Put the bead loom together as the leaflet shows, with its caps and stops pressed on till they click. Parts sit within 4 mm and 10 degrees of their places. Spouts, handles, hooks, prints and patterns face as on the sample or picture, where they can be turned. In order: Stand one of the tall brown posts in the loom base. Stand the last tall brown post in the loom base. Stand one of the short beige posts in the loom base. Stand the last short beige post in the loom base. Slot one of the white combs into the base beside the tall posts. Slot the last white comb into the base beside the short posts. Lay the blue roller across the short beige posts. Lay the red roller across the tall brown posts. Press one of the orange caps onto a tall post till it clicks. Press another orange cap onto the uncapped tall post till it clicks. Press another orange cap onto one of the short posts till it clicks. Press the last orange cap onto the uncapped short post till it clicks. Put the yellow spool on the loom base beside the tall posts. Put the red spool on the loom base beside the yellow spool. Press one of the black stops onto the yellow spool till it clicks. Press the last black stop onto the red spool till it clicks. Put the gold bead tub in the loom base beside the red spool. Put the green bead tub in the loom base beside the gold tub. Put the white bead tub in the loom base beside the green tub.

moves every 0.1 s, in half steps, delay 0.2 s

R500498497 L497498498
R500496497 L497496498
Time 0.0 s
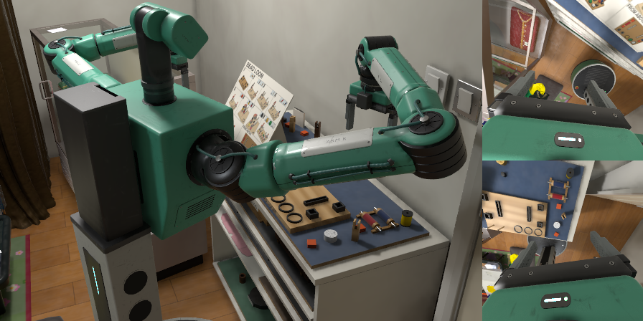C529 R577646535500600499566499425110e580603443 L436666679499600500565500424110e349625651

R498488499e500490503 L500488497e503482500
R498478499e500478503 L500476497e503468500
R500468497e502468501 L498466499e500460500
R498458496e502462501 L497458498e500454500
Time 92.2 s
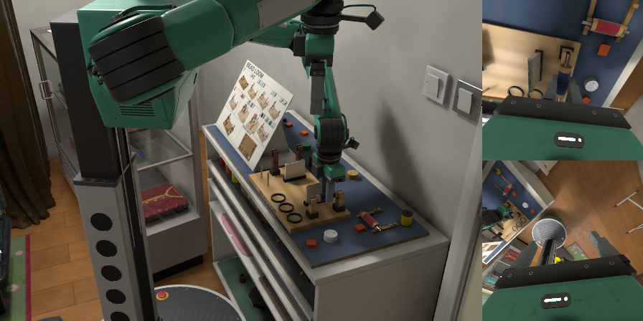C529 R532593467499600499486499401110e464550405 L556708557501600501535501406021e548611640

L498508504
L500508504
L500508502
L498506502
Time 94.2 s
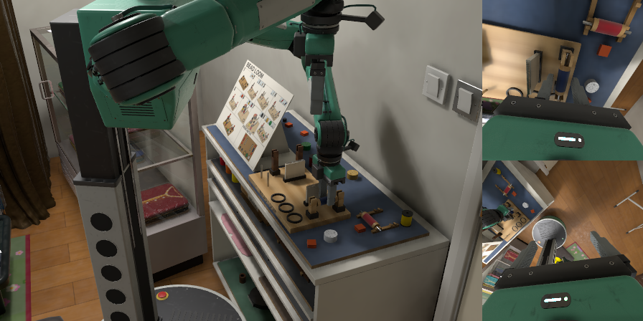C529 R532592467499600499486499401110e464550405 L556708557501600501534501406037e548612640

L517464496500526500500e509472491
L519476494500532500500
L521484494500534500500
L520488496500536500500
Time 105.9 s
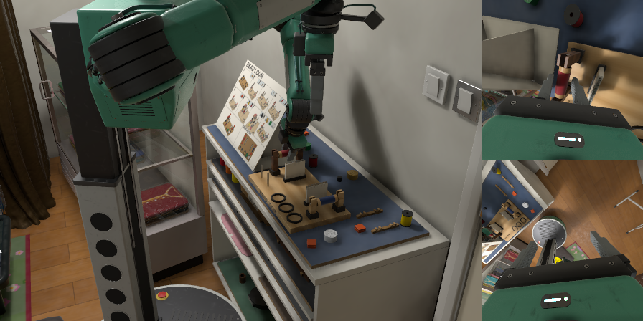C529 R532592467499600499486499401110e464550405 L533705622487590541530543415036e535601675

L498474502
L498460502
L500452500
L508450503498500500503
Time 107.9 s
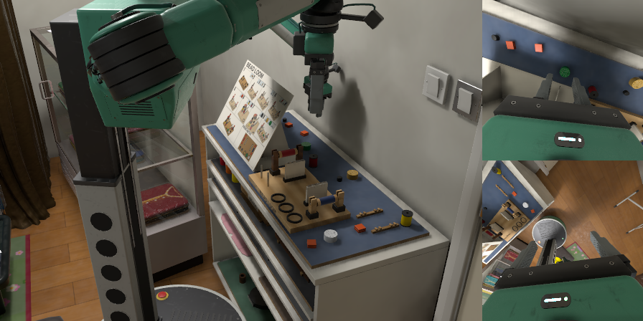C529 R532592467499600499486499401110e464550405 L562692676496599510547510413041e495588710

L483568569490492495500e502510498
L487568553492494497500e509520495
L491556531496496498500
L495542514
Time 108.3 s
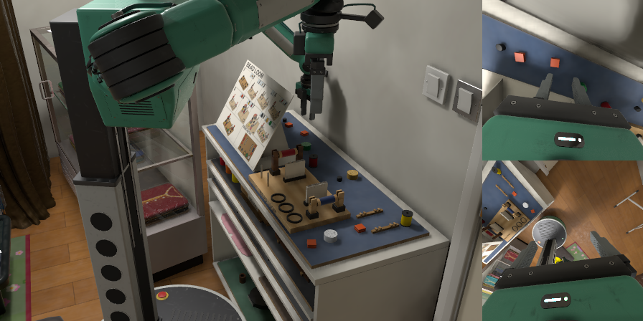C529 R532592467499600499486499401110e464550405 L559704692499600503553503415041e490590712

L496530502
L496520498500498500500
L498508498
hold
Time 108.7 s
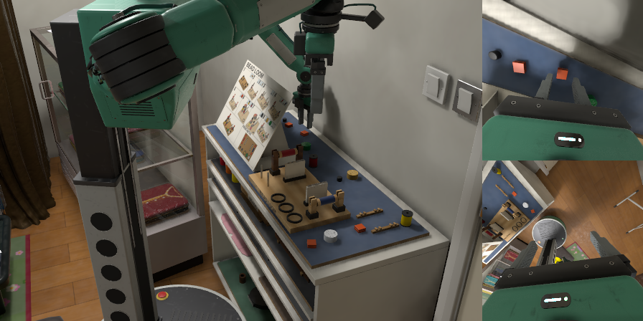C529 R532592468499600499486499401110e464550405 L557716699500600500555500416041e493594710

hold
hold
L498498500
hold
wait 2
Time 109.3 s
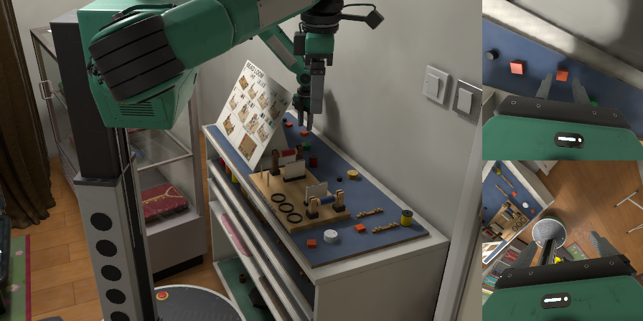C529 R532592467499600499486499401110e464550405 L557718699500600500556500417041e494595710

hold
hold
hold
L498496496
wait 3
L496512500
L496528500502500500500
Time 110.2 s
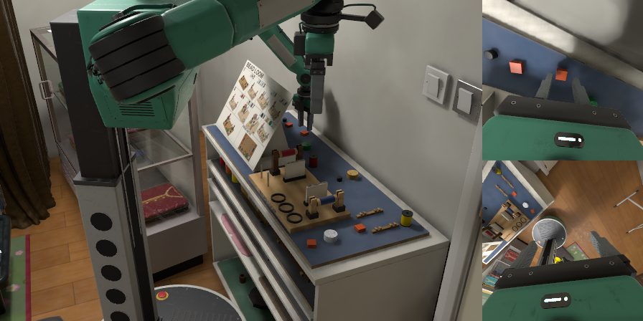C529 R532592467499600499486499401110e464550405 L557718698500600499556500417041e494595710

L496532498
L498526500
L498516500
L498502500
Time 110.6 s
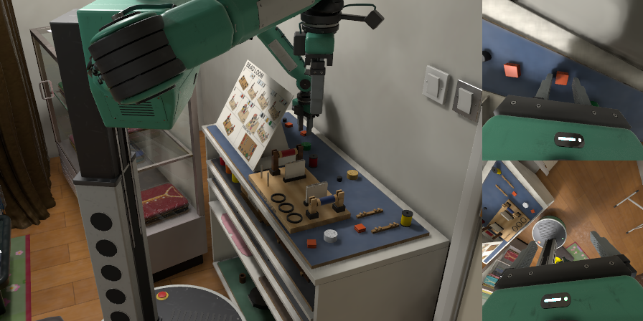C529 R532592467499600499486499401110e464550405 L557723698500600500556500417041e497597708

hold
L498496500500500500473
L498498500
hold
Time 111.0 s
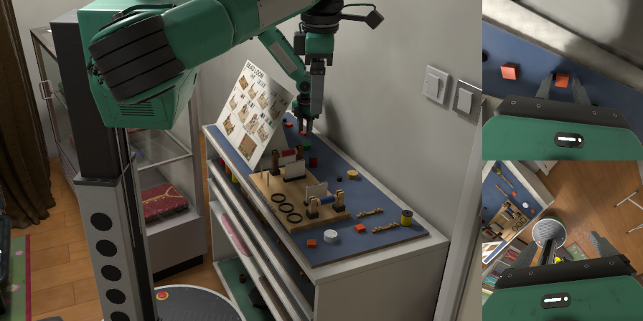C529 R532592467499600499486499401110e464550405 L557725698500600500556500417041e498598708

hold
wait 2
L498480498
L498456496
L499432488
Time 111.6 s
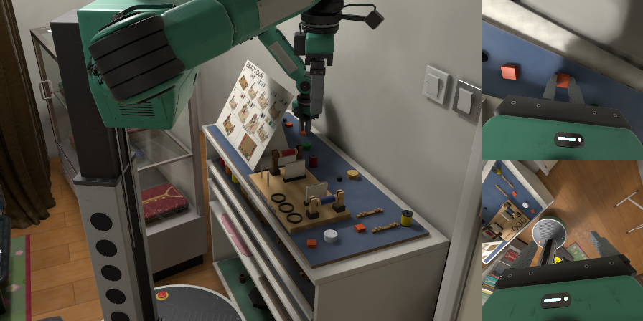C529 R532592467499600499486499401110e464550405 L557725698500600500556500417024e498598708

L500416476
L502410460
L505412448500502500500
L506418438
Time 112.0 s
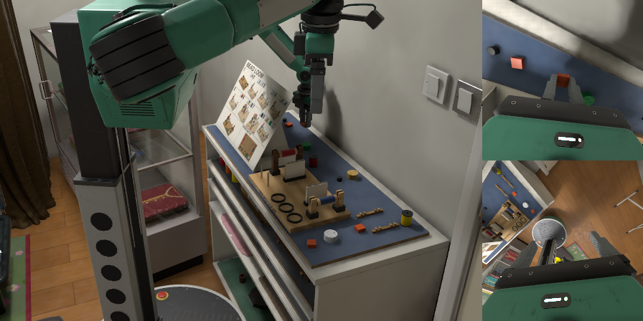C529 R532592468499600499486499401110e464550405 L557714696500600500556500417024e491593711

L507422430500502500500e500482502
L506430424
L504434420500502500500
L502438416
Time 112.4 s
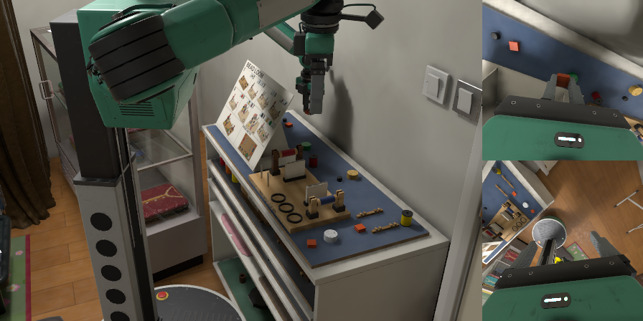C529 R532592467499600499486499401110e464550405 L559694683500600501555501416024e486588714

L501442414500504500500
L497448411
L493452409500504500500
L485462406500506500500e546490482
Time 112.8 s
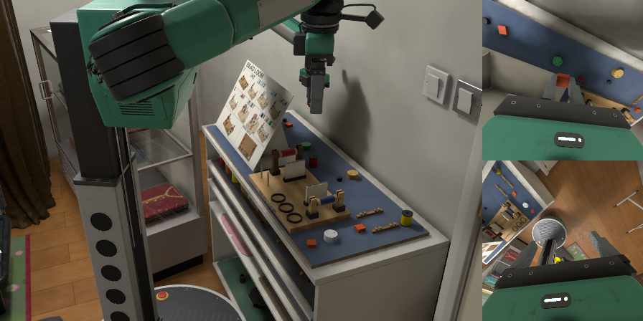C529 R532592467499600499486499401110e464550405 L560680665501600501553501415024e489587713

L475474403500506500500
L465486404498508500500
L455498409498510502500
L444510418498510500500
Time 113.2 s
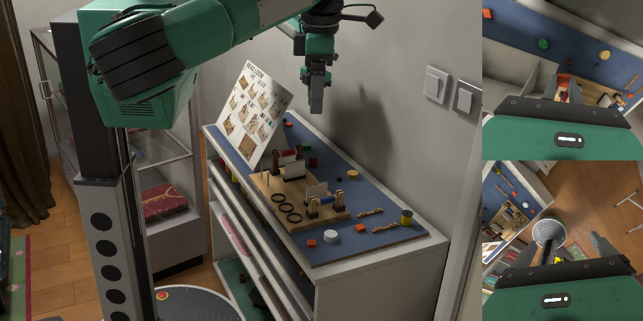C529 R532592467499600499486499401110e464550405 L557672647501600502550501414024e498585709

L433522429498510500500
L421534444500510500500e530512481
L418542456500510500500e526514484
L419548466498510500500
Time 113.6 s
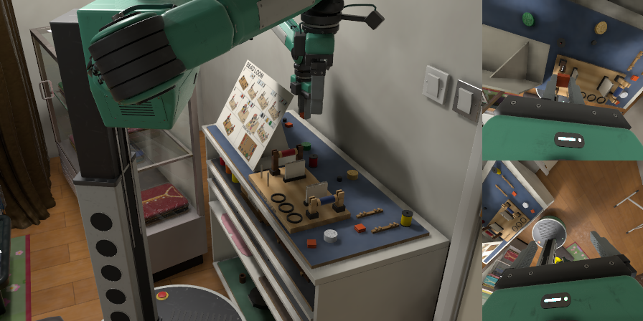C529 R532592467499600499486499401110e464550405 L545674626501600501543500410024e506587704

L424550476498508502500
L441544484500506502500
L459538490500504500500
L478532496
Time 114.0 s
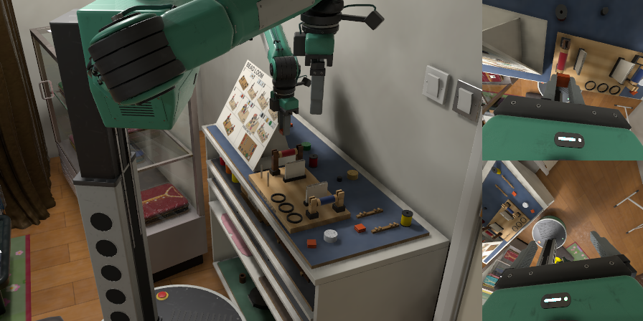C529 R532592467499600499486499401110e464550405 L529683618501600501537500407024e510592702

L492526499
L498524502
L498522502
L498512500
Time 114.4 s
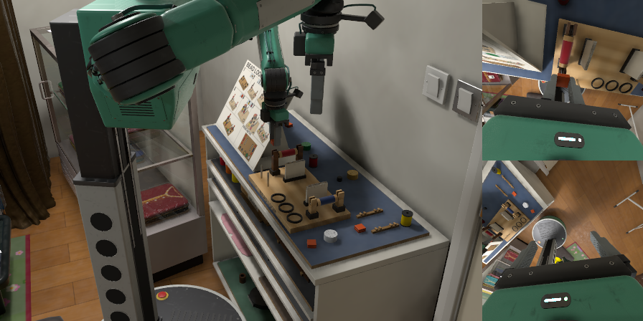C529 R532592467499600499486499401110e464550405 L522692616501600500535500406024e511597700

L498502500
hold
hold
hold
hold
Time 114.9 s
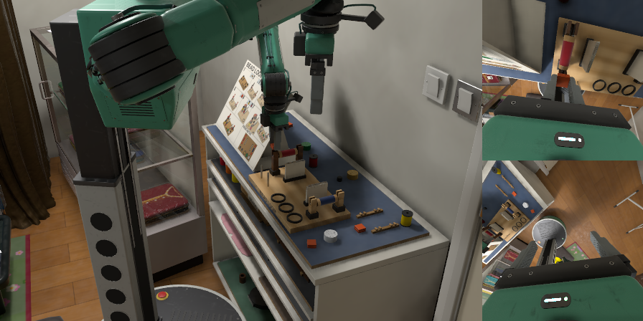C529 R532592467499600499486499401110e464550405 L522695616501600500535500406024e512598699

L500500502
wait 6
L498500500500502500500
L496504500
L496508502
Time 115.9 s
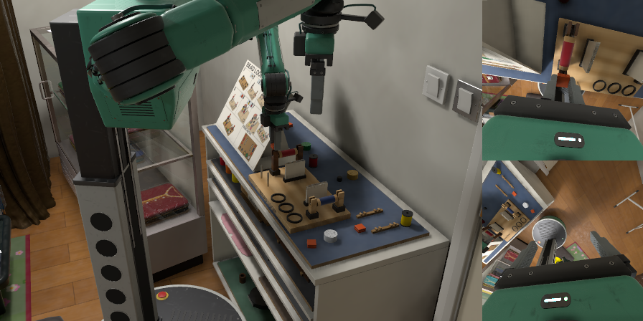C529 R532592467499600499486499401110e464550405 L522695617501600500535500406024e512598699

L498508502
L498508500e509500493
L498508500
L498510500
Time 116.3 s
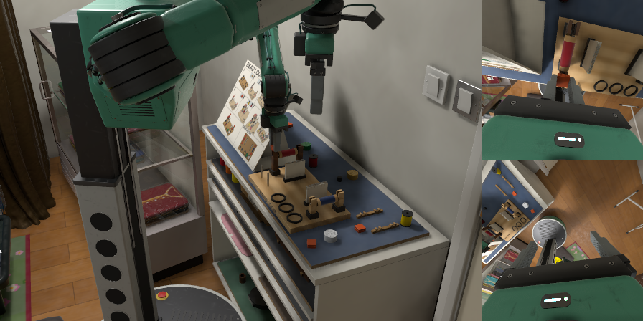C529 R532592467499600499486499401110e464550405 L522697617501600500534500406024e512599699

L498510500
L498508500
L498512502
L498516502
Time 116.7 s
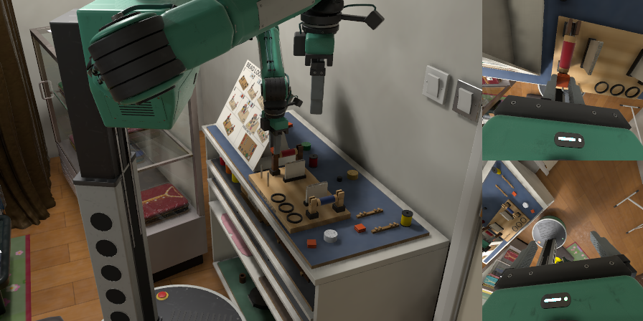C529 R532592467499600499486499401110e464550405 L522699616501600500534500406024e513599698

L500518502
L500522502
L500526504
L500500504
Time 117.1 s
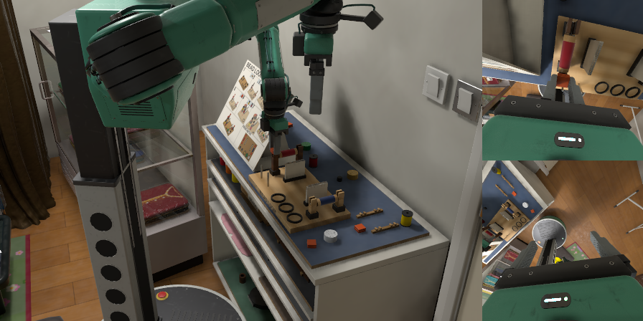C529 R532592467499600499486499401110e464550405 L522699616501600501534500406024e513600698

hold
hold
L498500502
hold
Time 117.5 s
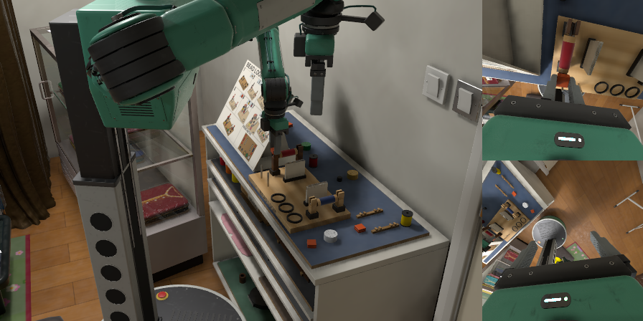C529 R532593467499600499486499401110e464550405 L522699616500600500534500406024e513600698

hold
L498500502500500498510
hold
hold
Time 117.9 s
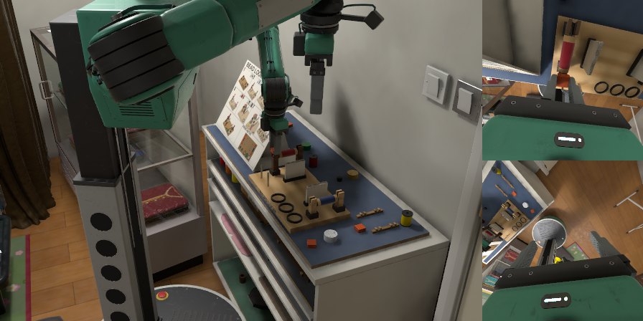C529 R532592467499600499486499401110e464550405 L522699616501600500534500406024e513600698

hold
L498488500
L498472500
L506458501502504500506
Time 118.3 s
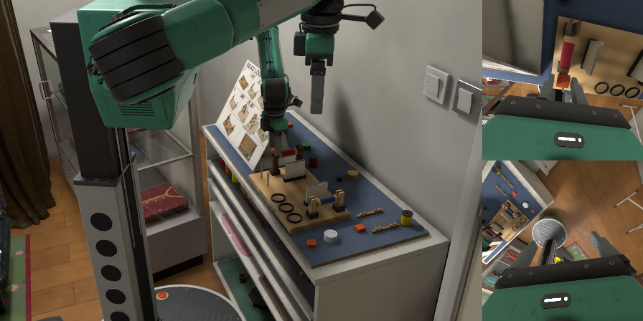C529 R532592467499600499486499401110e464550405 L522699617501600500534500406034e513600698

L518448502504508502500
L538442506504514504500
L559438512505522507500e515454493
L570440521509526507500e517458492
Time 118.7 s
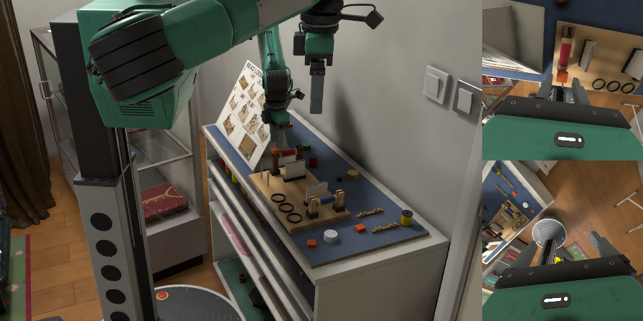C529 R532592467499600499486499401110e464550405 L524691617501600501531501405040e512596699

L573446533509530509500e508464497
L563460553507530511500
L551474571507530511500
L538486584507532511500
